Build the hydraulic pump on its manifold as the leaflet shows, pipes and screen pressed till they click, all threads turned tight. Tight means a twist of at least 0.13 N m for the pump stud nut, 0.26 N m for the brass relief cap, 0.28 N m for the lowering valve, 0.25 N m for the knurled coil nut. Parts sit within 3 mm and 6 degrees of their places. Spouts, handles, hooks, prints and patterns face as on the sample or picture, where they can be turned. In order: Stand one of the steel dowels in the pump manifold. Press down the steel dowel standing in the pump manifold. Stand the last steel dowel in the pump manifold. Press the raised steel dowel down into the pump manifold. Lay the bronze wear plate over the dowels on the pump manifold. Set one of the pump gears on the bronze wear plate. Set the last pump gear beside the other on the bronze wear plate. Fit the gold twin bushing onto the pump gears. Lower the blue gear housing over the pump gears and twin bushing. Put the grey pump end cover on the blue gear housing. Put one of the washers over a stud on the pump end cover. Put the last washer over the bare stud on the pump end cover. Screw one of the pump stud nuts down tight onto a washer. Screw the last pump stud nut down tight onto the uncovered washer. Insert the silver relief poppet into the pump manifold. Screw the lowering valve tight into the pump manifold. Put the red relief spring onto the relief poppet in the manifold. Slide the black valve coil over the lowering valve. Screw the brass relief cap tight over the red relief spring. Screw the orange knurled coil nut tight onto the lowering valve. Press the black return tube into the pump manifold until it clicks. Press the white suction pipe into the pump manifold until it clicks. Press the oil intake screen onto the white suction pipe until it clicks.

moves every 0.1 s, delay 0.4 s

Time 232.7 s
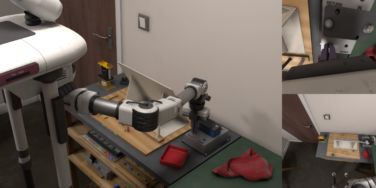C530 R557738578501600499587499451004e499672510

hold
hold
hold
hold
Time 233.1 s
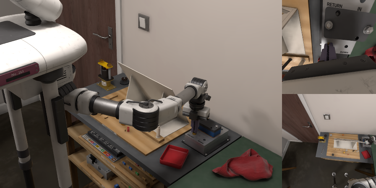C530 R557738578501600498587498451004e499671510

R499501501501500501500
R499501501502501502500
hold
hold
R499500501500500501510
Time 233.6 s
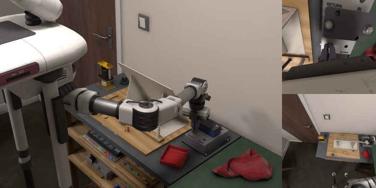C530 R557738578501600499587499451004e499671510

R499500501500500501509
hold
hold
R499501500
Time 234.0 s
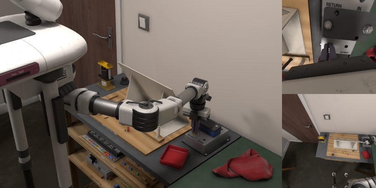C530 R557738578500600500587500450004e499672510

hold
hold
hold
R500493500500499500500
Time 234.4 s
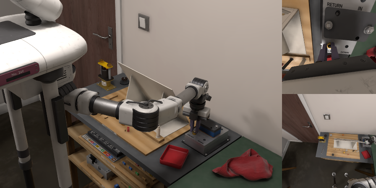C530 R557738579499600500587501450013e499672510

R499483500500497500526
R497470500500491500500
R493462500500485500500
R488459501500482500500
R482461502500481500500
R477464503500481500500
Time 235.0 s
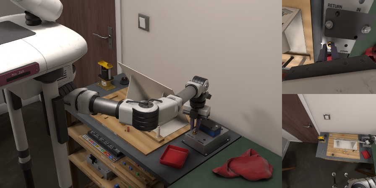C530 R557733579499600500589501454013e499668509

R473467503500481500500
R468470503500481500500
R465474502500481501500
R464477502500482501500
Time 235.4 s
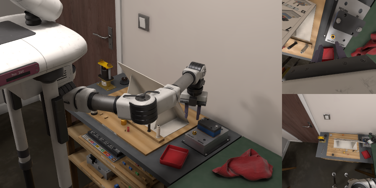C530 R551716579500600500598500479039e496659506

R463479502500482501500
R464481503500482500500
R466485506501483500500
R466491515500483501500
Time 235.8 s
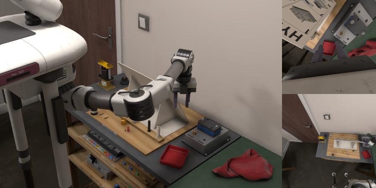C530 R537703581500600501600500508039e492654501

R467497523500482501500
R467500529500482501500
R468501530500482500500
R468503530500481500500
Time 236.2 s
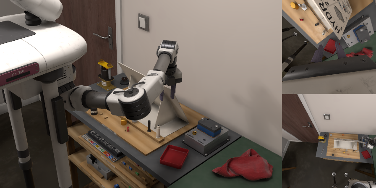C530 R521695583500600501594499534039e490651499

R468506530500481501500
R469509529501481501500
R471513528501482500500
R475519524500483500500
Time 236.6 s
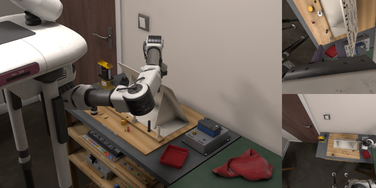C530 R507695596500600501581499559039e496651508

R480524519500484500500
R489522511500488500500
R496515504501493500500
R499507501501497500500
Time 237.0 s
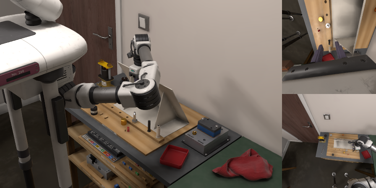C530 R494700609500600501561499579039e501653520

hold
hold
hold
R500500499
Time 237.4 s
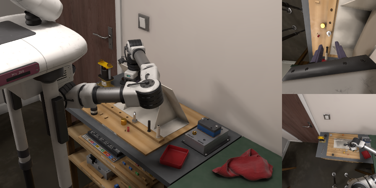C530 R489708613500600501548499588039e503657523

hold
hold
hold
R500508500
R500517500
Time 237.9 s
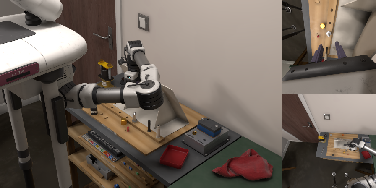C530 R489708613500600501548499588039e503657523

R500523500
R500527500
R500529500499500500500e502517503
R500529501
R500529501
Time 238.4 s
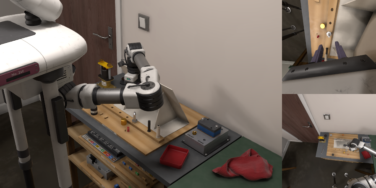C530 R489713613500600501548499588039e503660523

R500528499
R499529499
R500529500
R500529501
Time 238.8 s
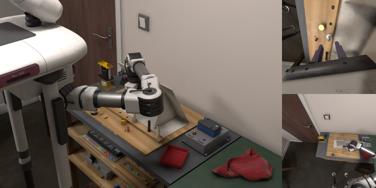C530 R489726613499600500548500588039e504667523

R500527500
R500520500
R500513500
R500506500
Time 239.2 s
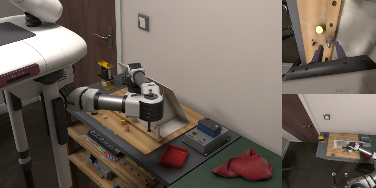C530 R489739613500600500547500588039e504673524

hold
hold
R500500500500500500461
hold
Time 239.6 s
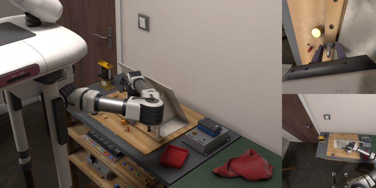C530 R489747613500600500547500588039e504676524

hold
hold
hold
hold
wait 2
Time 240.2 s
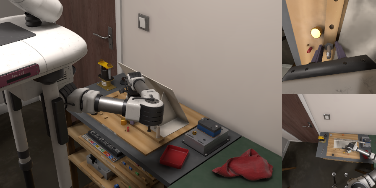C530 R489747613500600500547500588026e504676524

R500494500
R500486499500499500500
R502478495500497500500
R505472489500494500500
R511470477500490500500
R517471467500487500500
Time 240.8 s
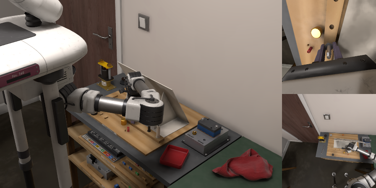C530 R489745613500600500547500588025e504674524

R522475461500486501500
R525480459500485501500
R529485460500485500500
R533488462500485499500
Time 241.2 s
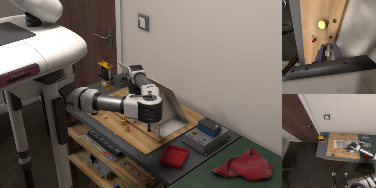C530 R493733605500600501537499593025e500667513

R537491464500486500500e482502475
R540494467499486500500e486505480
R543498471499485500500e491502488
R545500476500485499500e496503495
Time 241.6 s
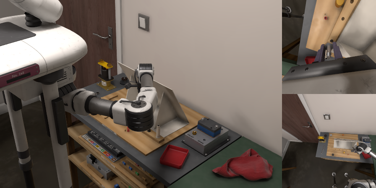C530 R504725588500600501515499599025e490664496

R547501480500485499500
R549502484500485499500
R551504489500485500500
R552505493500485499500
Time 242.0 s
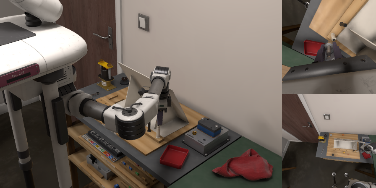C530 R522723573499600501493499600025e486666490

R552508497500485499500
R550511500500486499500
R542516502500487499500
R533520503500489499500
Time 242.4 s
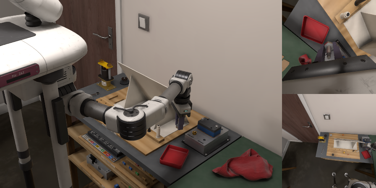C530 R544724566499600501471499596025e490668495

R519519503500493499500
R508515503499496499500
R502508502
hold
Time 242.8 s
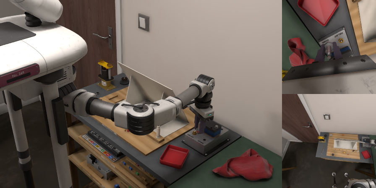C530 R563730565499600501452499588025e497671506

hold
hold
hold
hold
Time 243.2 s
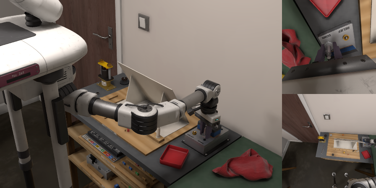C530 R567735566500600500448500585025e498673508

hold
R500501500
R500502500
R501504500
R501504500
R500504500
R500504500
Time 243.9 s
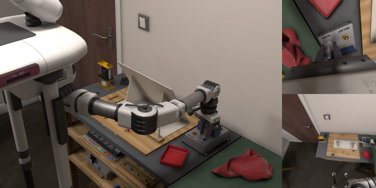C530 R567736566500600500448500585025e498673508

R500505500
R500505500
R500504500
R500504500
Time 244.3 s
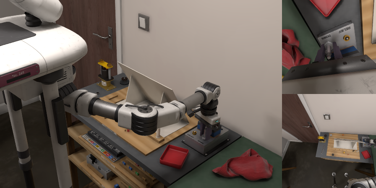C530 R567738566500600500448500585025e498674508

R500503500501500500500
hold
hold
R500503500500510500500
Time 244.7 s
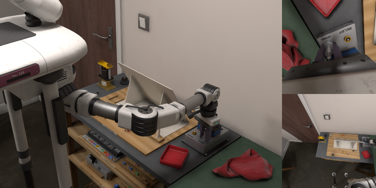C530 R567739566500600500448500585025e498675508

R500503500500523500500
R500503500500538500500
R500503500500549500500
R500503500500554500500
R500503500500556500500e499506499
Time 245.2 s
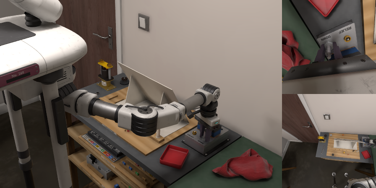C530 R567739566500600500457500590025e498675508

R500503500500556500500
R500503500500556500500
R500502500500556500500
R500502500500556500500
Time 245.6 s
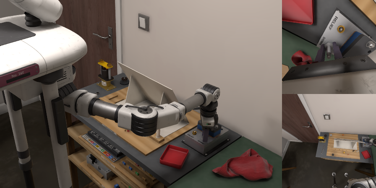C530 R567739566500600500528500596025e498676508

R500502500500556500500
R500502500500556500500
R500502500500556500500
R500502500500556501500
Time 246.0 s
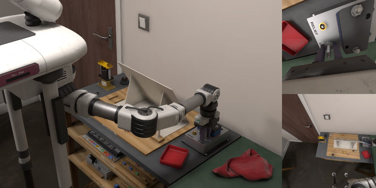C530 R567740566500600500590500544025e498676508

R500502500500556501500e500506501
R500502500500556501500
R500502500500556501500
R500502500500556501500
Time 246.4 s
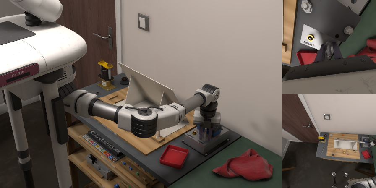C530 R567740566500600500593500463025e498676508

R500501500500556501500
R500501500500556501500
R500501500500555501500
R500501500500555501500
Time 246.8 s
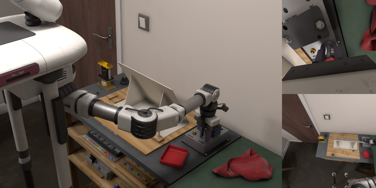C530 R567740566500600500535500406025e498678508

R500501500500555500500e500505500
R500501500500555500500
R500501500501555501500
R500501500501555500500
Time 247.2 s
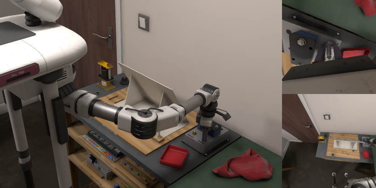C530 R567740566500600500454500411025e498678508

R500501500500555500500
R500500500500553500500
R500500500500543500500e499506500
R500500500500530500511
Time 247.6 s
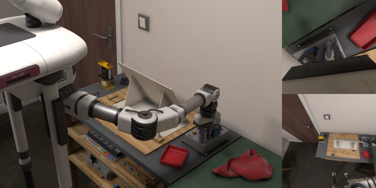C530 R567740566500600500403500475025e498680508

R500500500500515500500
hold
hold
R500500500500496500500
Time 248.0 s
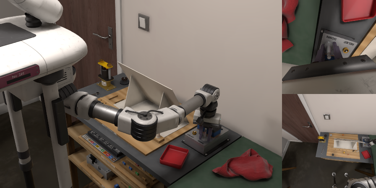C530 R567740566500600500410500543025e498681508

R500500500500482500500
R500500500500466500500
R500500500500454500500
R500500500500448500500
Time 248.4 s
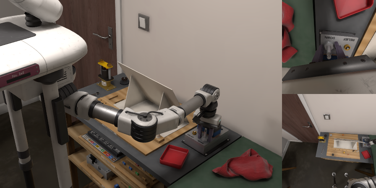C530 R567740566500600500413500550036e498681508

R500501500500445500500
R500500500500445500500
R500500500500445500500
R500500500500445500500
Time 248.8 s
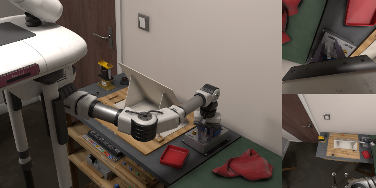C530 R567740566500600500400500497036e498680508

R500500500500445500500
R500500500501445500500
R500500500501444500500
R500500500500445500500
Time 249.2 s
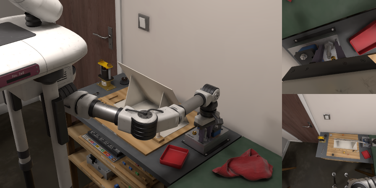C530 R567740566500600500435500424036e498678508

R500500500500445500500
R500500500500445500500
R500500500500445500500
R500500500500445500500e499501499
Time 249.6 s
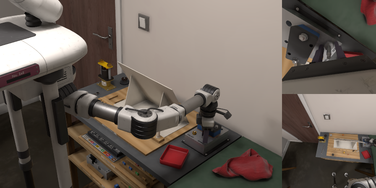C530 R567740566500600500513500401036e498677508

R500500500500445500500
R500500500501445500500
R500500500501445500500
R500500500500445500500
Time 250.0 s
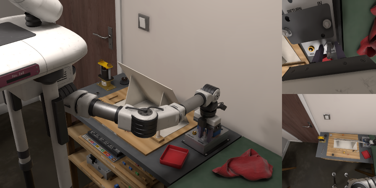C530 R567740566500600500582500443036e498677508

R500500500500444500500
R500500500500444500500
R500500500500445500500
R500500500500446500500
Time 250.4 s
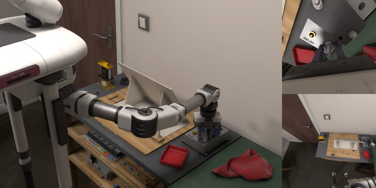C530 R567740566500600500598500522036e498676508

R500500500501451500500
R500500500501458500464
R500500500500475500500
R500500500500491500500
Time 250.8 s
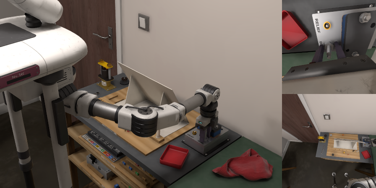C530 R567740566500600500549500587036e498676508

hold
hold
hold
hold
